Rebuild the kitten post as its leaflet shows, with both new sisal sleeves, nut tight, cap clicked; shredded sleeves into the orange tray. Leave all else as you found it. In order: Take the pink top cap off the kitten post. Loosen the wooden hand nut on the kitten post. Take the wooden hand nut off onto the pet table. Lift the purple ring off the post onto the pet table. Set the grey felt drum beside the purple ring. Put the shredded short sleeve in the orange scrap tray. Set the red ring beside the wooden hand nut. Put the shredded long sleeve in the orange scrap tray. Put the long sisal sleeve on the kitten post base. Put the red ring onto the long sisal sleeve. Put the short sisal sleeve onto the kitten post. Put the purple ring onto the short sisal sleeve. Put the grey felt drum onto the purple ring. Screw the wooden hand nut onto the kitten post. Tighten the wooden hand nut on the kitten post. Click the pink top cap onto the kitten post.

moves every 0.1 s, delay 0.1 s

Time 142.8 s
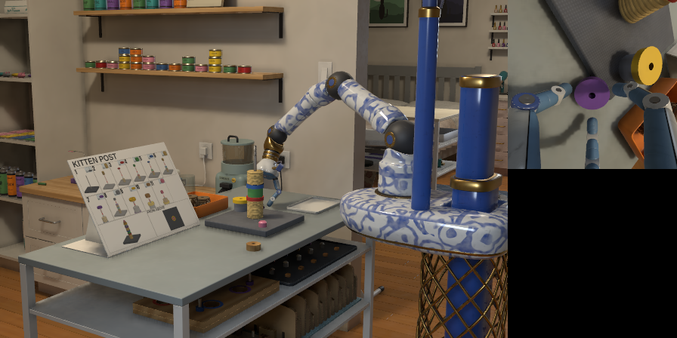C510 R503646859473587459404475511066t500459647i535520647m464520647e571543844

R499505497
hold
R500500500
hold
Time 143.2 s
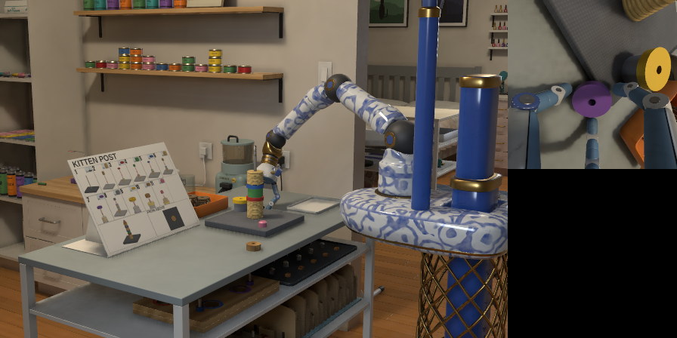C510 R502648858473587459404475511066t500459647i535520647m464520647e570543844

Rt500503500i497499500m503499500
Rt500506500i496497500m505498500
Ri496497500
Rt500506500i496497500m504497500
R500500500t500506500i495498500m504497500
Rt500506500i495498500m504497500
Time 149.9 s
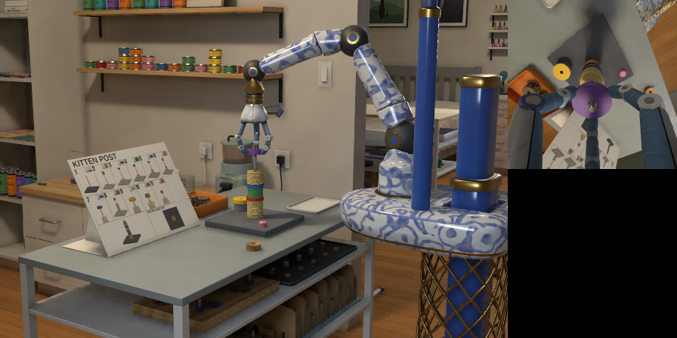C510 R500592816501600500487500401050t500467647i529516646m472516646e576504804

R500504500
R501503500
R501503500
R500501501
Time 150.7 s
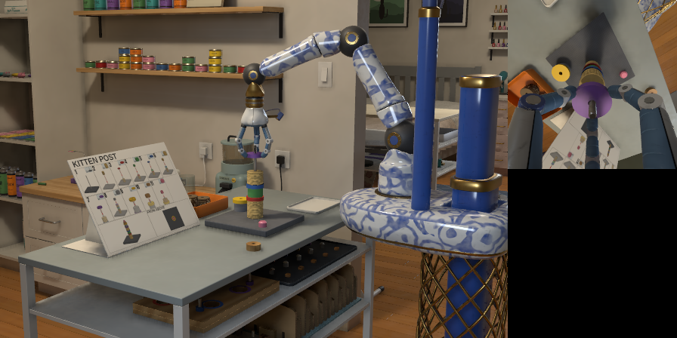C510 R500594816501600500487500401050t500467647i529516646m472516646e576504804

R500512500
R500515500
R500515500
R500515500i490492497m509492497
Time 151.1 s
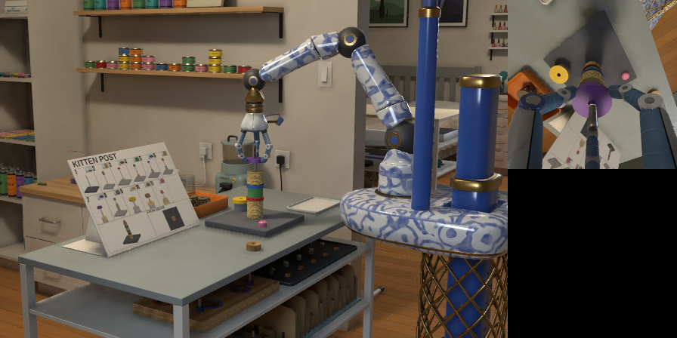C510 R500600816501600500487500401050t500467647i529516646m472516646e574506805

R500514500
R500512500
R500510500
R500506500
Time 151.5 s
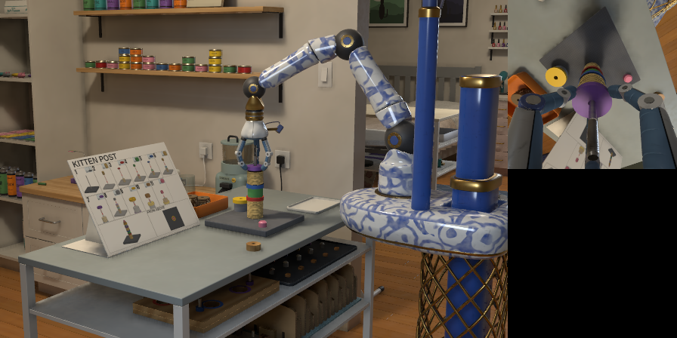C510 R500605816501600500487500401050t500467647i529516646m471516646e572507806

hold
hold
R500500500500501500500t500505499i495496499m505496499
Rt500501500i500500501m501500500
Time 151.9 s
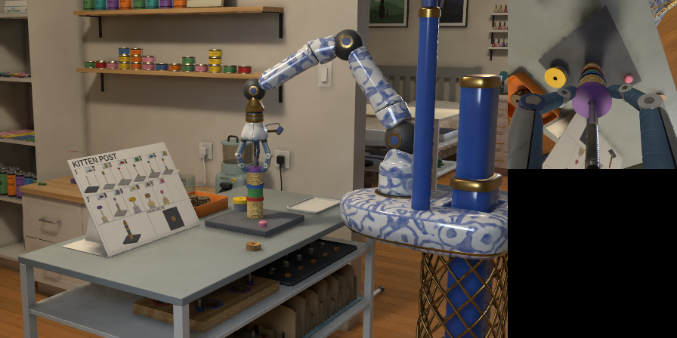C510 R500606816501600500486500401050t500467647i529516646m471516646e572507806

R500500500500502500500t500499500i501500500m499500500
R500500500500502500500t500498500i501501500m498501500
R500501500500502500500t500498500i502501500
R500499500500502500500t500497500i502501500m497501500
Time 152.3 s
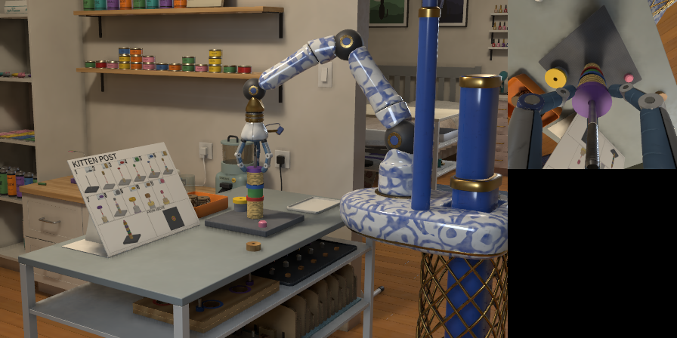C510 R500606816501600500484500401055t500465647i531517647m470518646e572507806

R500489500t500492500i507504500m493504500
R500478501
R501467501
R500459500
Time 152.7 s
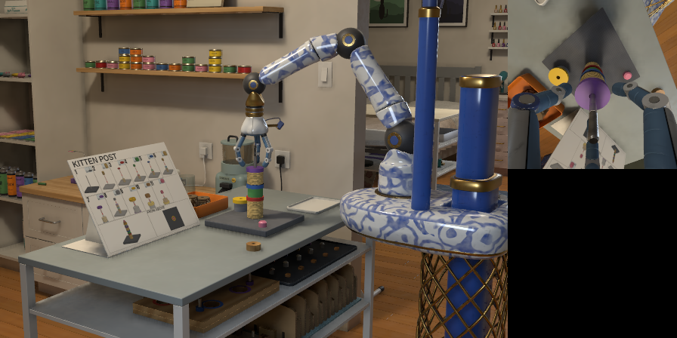C510 R500597816500600500483500402069t500457647i537521647m464521646e575505804

R500455501i501501500
R500460505
R499491520500501499500
R496525534
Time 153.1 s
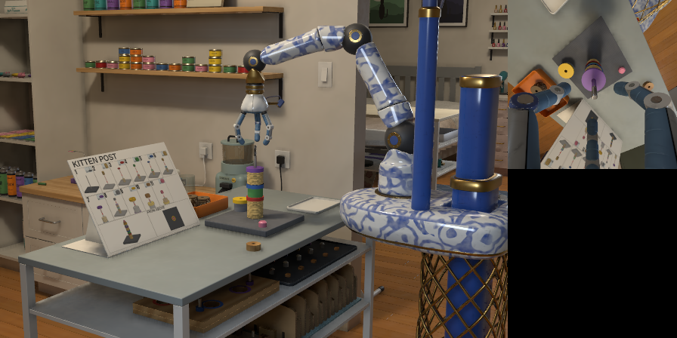C510 R500584819500600500482500402070t500457647i538521647m463521646e577503804

R493546539500502500500
R492552534500502501500
R489555527500502501500
R485557520500503501500
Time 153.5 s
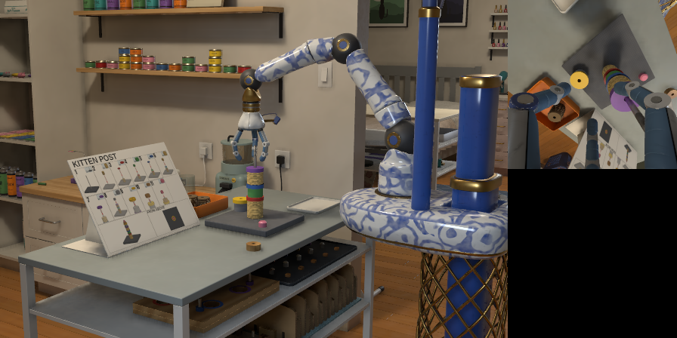C510 R496605834501600499479500402070t500457647i538521647m463521646e569513814

R484556514500504501500
R485551509501503501500
R487539505501502501500
R491526503501502501500
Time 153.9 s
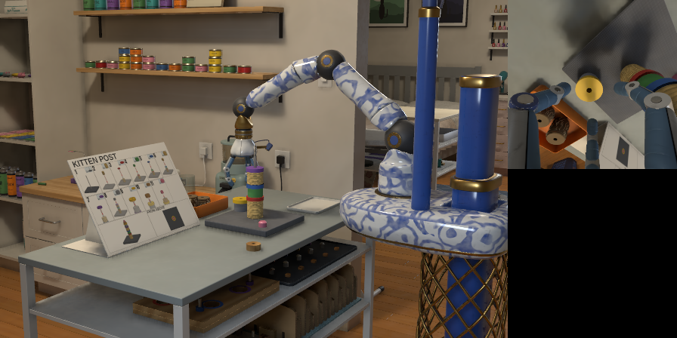C510 R490625838501600499476499403070t500457647i538521647m463521646e561523819

R496513501
hold
hold
R500500500
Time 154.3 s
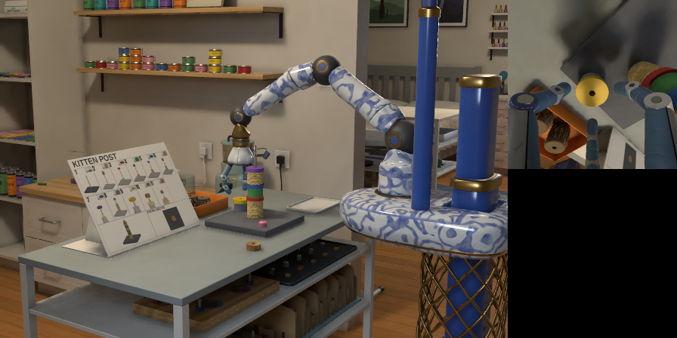C510 R489630839500600500474500403070t500457647i538521647m463521646e557527820

R500501500t500501500i499500500
R500507500t500504499i494497499m505497499
R500515500t500502500i498499500m501499500
R499521500t500504499i495498499m505497499
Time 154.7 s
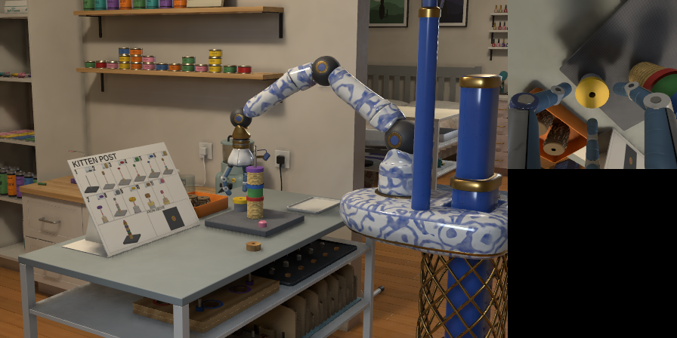C510 R489633839500600500474500403064t500459646i535520646m465520646e556529821

R499524500t500499500i501501500m499501500
R500522500t500499500
R500516500m498501501
R500509500
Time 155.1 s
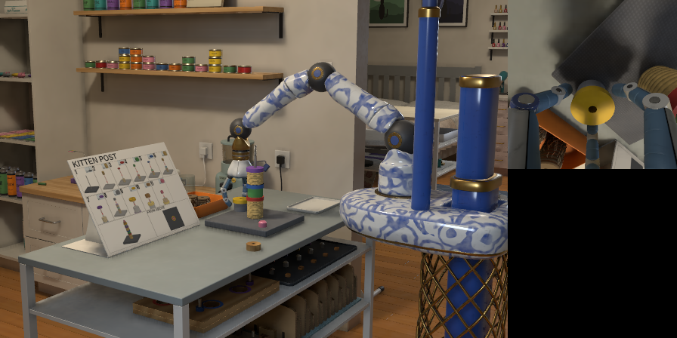C510 R489642839500600500474500403065t500459646i535520646m465520646e554534822

hold
hold
hold
R500499500500501500500t500505500i496498500m505498500
R500500500
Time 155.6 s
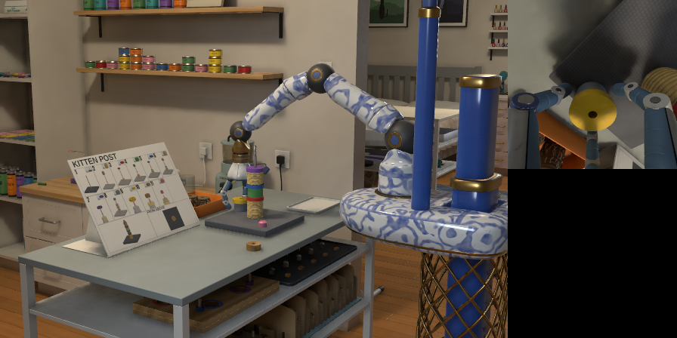C510 R488643839500600500474500404065t500459646i535520646m465520647e554534822

R500500500500502500500i496498500m505497500
R500500500500502500500t500505500i496497500m504497500
R500500500500502500500t500505500i496497500m504497500
R500500500500502500500t500505500i496497500m505497500
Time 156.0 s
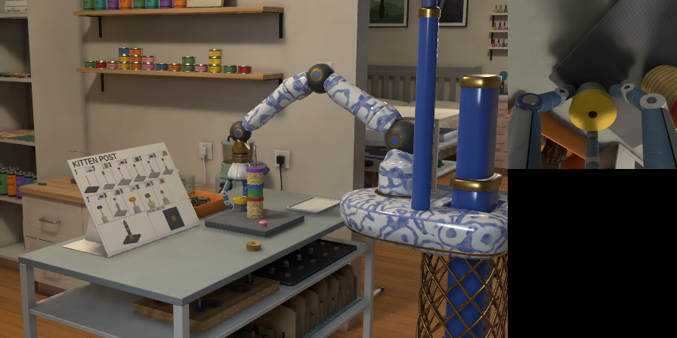C510 R488643839500600500472500404054t500465646i531518646m470517647e553534822

R500500500500502500500t500505500i496498500m505497500
R500500500500502500500t500505500i496498500m505497500
R500500500500502500500t500505500i496498500m505497500
R501500500500502500500t500502499i497498499m503498499
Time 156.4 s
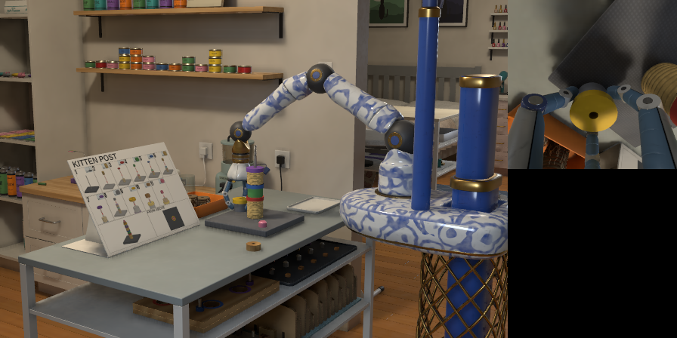C510 R488643839500600500469500405045t500470647i527516647m474515647e553534822

R501501500500502500500t500505498i493496498m507496497
R500500500500502500500t500508497i489493496m511493495
R500493500t500509497m512493495
R500484500i489494496m511494496
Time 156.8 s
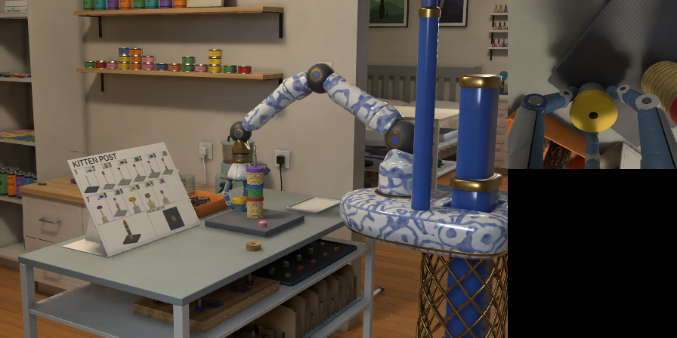C510 R488643839500600500466500406043t500470646i527515646m475514646e553534821

R500472500
R500463500500498500500
R501456499500495500500m510493496
R502452497500492500500
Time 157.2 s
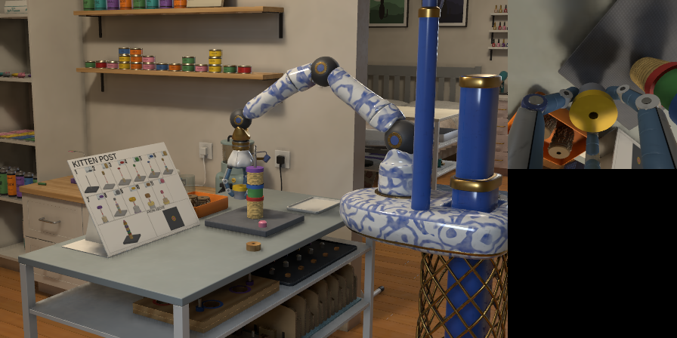C510 R488627839500600500469500405043t500470646i526515646m475514646e558526819

R503450495500492499500
R504449492499493499500
R505449491499494500500
R505449490500495500500
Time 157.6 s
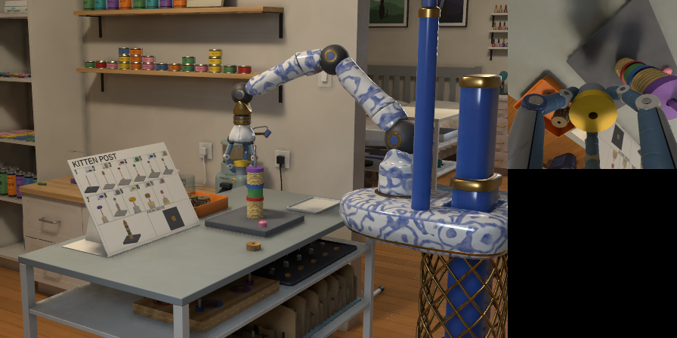C510 R490605836499600500480500402043t500470646i526515646m475514646e565516815

R505449490500496499500
R505450489500496499500
R508455485500496499500
R511462479499497500500
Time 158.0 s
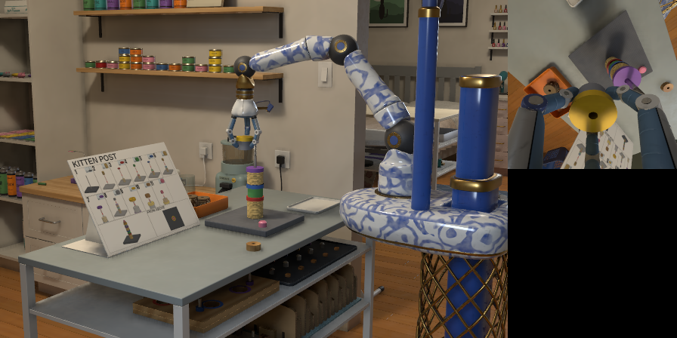C510 R492586832500600501485500401043t500470646i526515646m475514646e569511811

R514478472
R515493470500499499500
R513500473
R510501480
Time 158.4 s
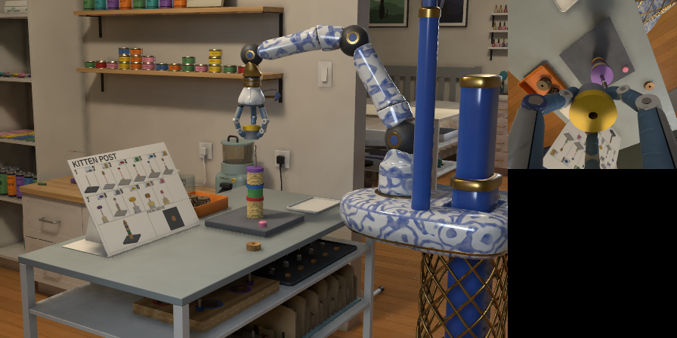C510 R498578820499600500487500401043t500470646i526515646m475514646e577504804

R506501490
hold
hold
R500500500
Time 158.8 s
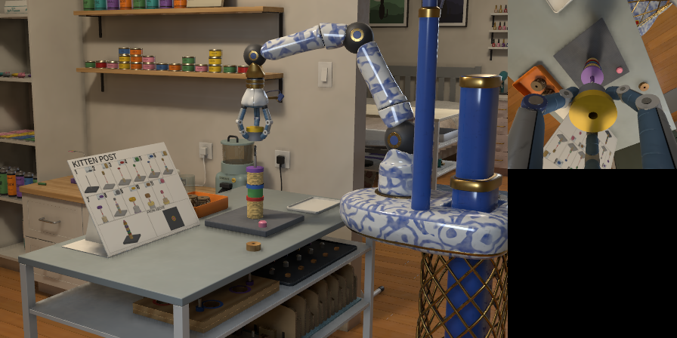C510 R500579816500600500487500401043t500470646i526515646m475514646e579502801

hold
R500502500
R499504500
R500505499500500499500
R500505499
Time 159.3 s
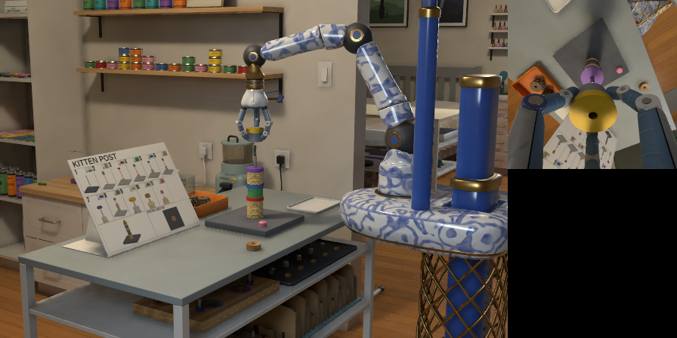C510 R500580816500600500487500401043t500470646i526515646m475514646e578502801

R500505500
R500505500
R500505500
R500505500
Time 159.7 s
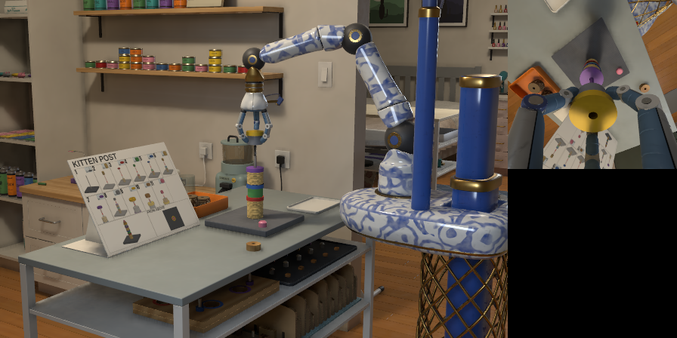C510 R500582815501600500487500401043t500470646i526515646m475514646e578503802

R500506500
R500506500
R500505500
R500505500
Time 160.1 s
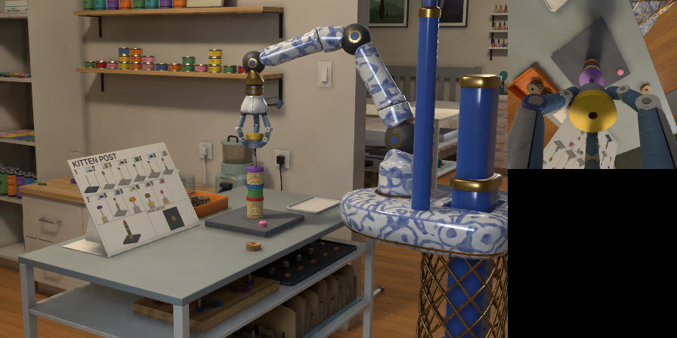C510 R500585816501600500487500401043t500470646i526515646m475514646e577503802

R500505500
R500505500
R500505500
R500505500
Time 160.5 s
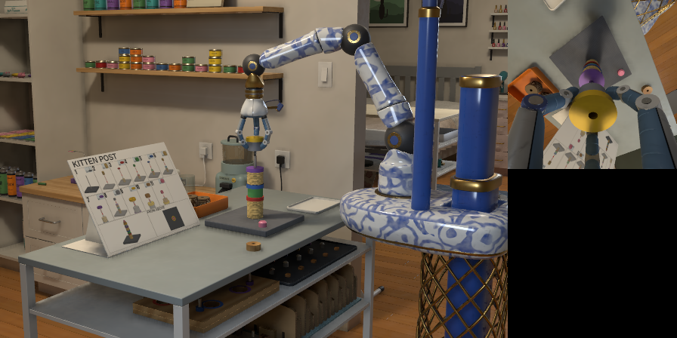C510 R500587816501600500487500401043t500470646i526515646m475514646e577503802

R500505500i490493496m511494496
R500505500
R500504500
R500503500
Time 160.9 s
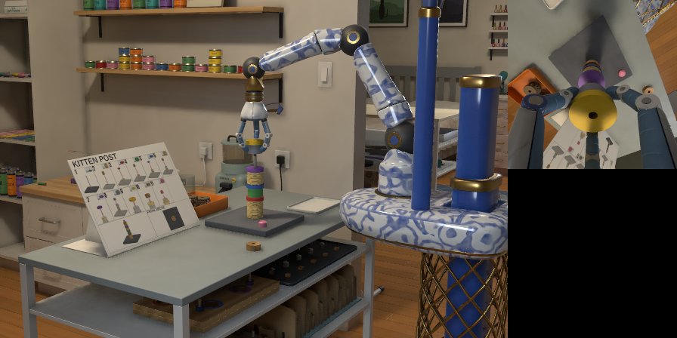C510 R500589816501600500487500401043t500470646i526515646m475514646e577504803

R500503500
R500503500
R500503500
R500503500
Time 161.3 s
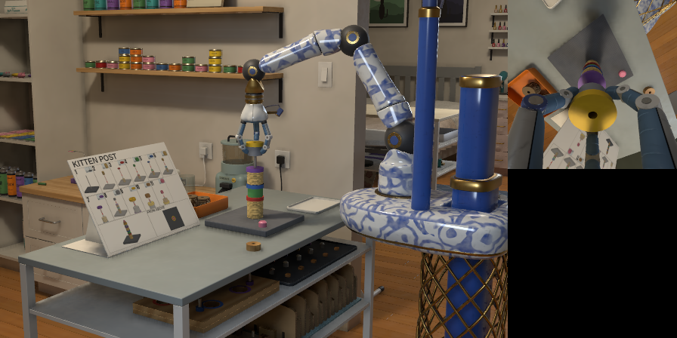C510 R500591816501600500487500401043t500470646i526514646m475514646e576504803

R500503499
R500503499
R500500500
hold
R500500500
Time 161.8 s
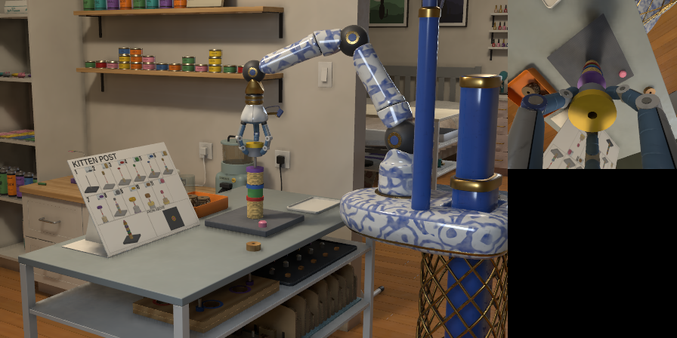C510 R500592816501600500487500401043t500470646i526514646m475514646e576504803

Ri489495496m509494496
hold
hold
hold
hold
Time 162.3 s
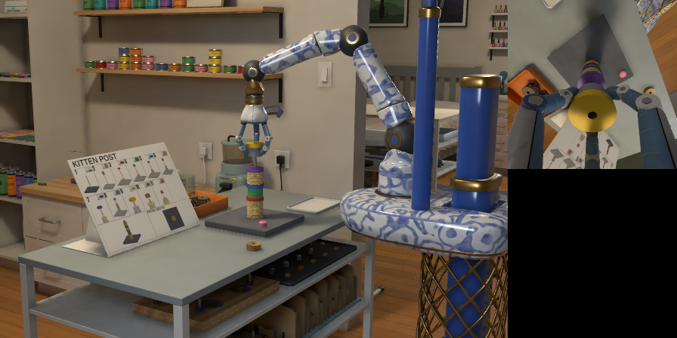C510 R500592816501600500487500401043t500470646i526515646m475514646e576504803

hold
R501501500
R501502500
R500503500
R500502500
Ri491494497m510494497
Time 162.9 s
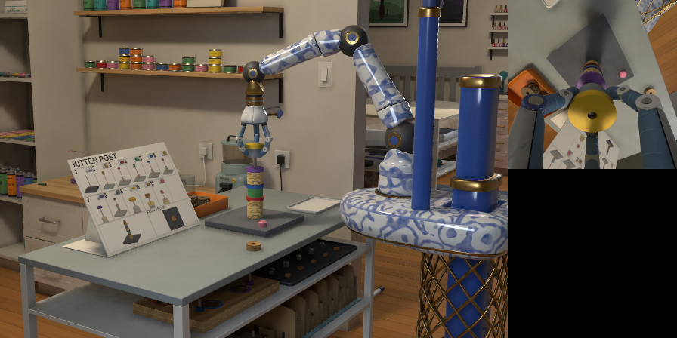C510 R500593816501600500487500401043t500470646i526515646m475514646e576504803

hold
hold
R500506500
R500512500
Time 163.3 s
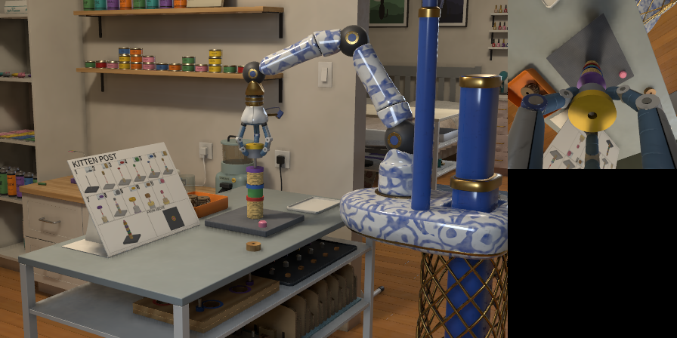C510 R500593816501600500487500401043t500470646i526515646m475514646e576504803

R500515500
R500514500
R500513500
R500510500
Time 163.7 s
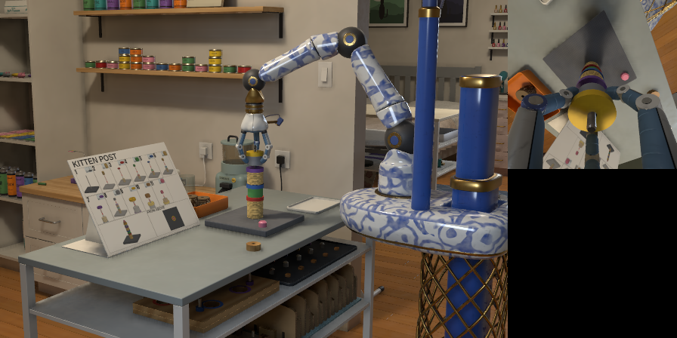C510 R500599816501600500487500401043t500470646i526515646m475514646e574505804

R500506500
hold
hold
R500500500499501500500t500507498i493495498m507495498
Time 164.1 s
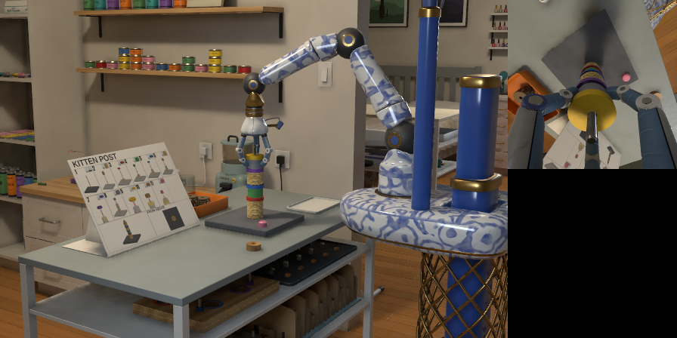C510 R500601816501600500487500401043t500470646i526515646m475514646e574506805

R500500500499502500500t500502499i497498499m503498499
R500501500500502500500t500499500i501500500m499500500
R500501500500502499500t500499500i501501500m499501500
R500500501500502499500t500498500i501501500m498501500
